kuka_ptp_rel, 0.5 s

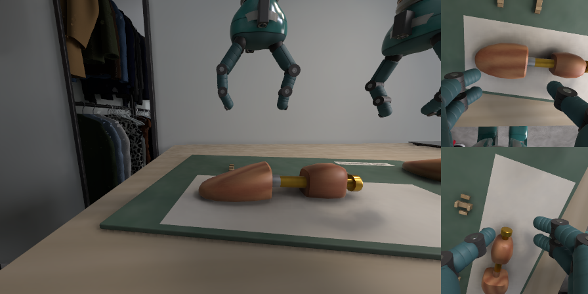R joints 150 92 -110 110 -66 88 31, 461 -306 163, -4 1 -100, -97 -23 4, 44, tips 0 -31 145, 12 30 146, -12 30 147. L joints 141 34 -85 82 -66 90 -14, 482 -61 175, 0 1 -100, -3 -100 -1, 76, tips 0 47 146, 12 -46 147, -12 -46 146. Torso joints 349. Base. Head 0 10. Camera 184 0 146, 98 0 -18, 0 -100 0

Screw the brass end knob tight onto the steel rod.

R: PTP_REL {A1 0.08, A2 0.04, A3 0.06, A4 0.24, A5 0.05, A6 0.03, A7 0.23}
L: PTP_REL {A1 0.06, A2 0.05, A3 -0.03, A4 0.25, A5 -0.19, A6 -0.15, A7 0.19}
L: GRIP(75.8)
